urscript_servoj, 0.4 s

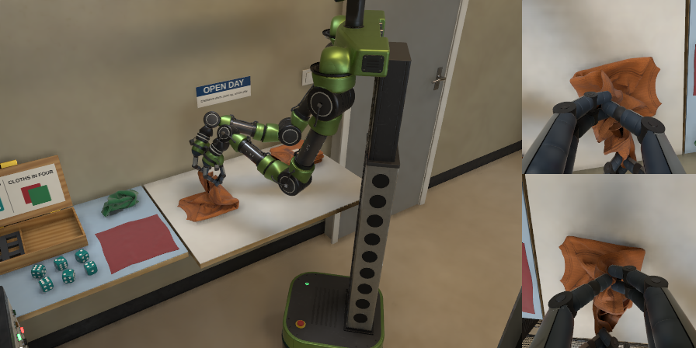R joints -12 25 82 27 -77 137, 641 -51 948, 0 0 -100, -55 -83 0, 0, tips 0 -4 140, 12 7 144, -12 9 144. L joints -27 14 98 -29 -85 -134, 558 38 949, -1 0 -100, 92 39 -1, 0, tips 0 -1 139, 12 -5 144, -12 -2 143. Torso joints 694. Base. Camera 28 1599 1981, 18 -84 -52, -98 -20 -1
servoj([-0.2100, 0.4337, 1.4293, 0.4792, -1.3510, 2.3831]) # right
rq_move(255) # right
set_thumb([0.000, -0.004, 0.140]) # right
set_index([0.012, 0.007, 0.144]) # right
set_middle([-0.012, 0.009, 0.144]) # right
servoj([-0.4726, 0.2516, 1.7020, -0.5139, -1.4778, -2.3453]) # left
rq_move(255) # left
set_thumb([0.000, -0.001, 0.139]) # left
set_index([0.012, -0.005, 0.144]) # left
set_middle([-0.012, -0.002, 0.143]) # left
set_torso([0.694])
set_base([0.000, 0.000, 0.0000])

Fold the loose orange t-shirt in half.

servoj([-0.2105, 0.4325, 1.4310, 0.4785, -1.3512, 2.3837]) # right
set_thumb([0.000, 0.015, 0.129]) # right
set_index([0.012, -0.010, 0.135]) # right
set_middle([-0.012, -0.010, 0.135]) # right
servoj([-0.4733, 0.2507, 1.7038, -0.5140, -1.4783, -2.3451]) # left
set_thumb([0.000, -0.018, 0.129]) # left
set_index([0.012, 0.013, 0.135]) # left
set_middle([-0.012, 0.013, 0.135]) # left
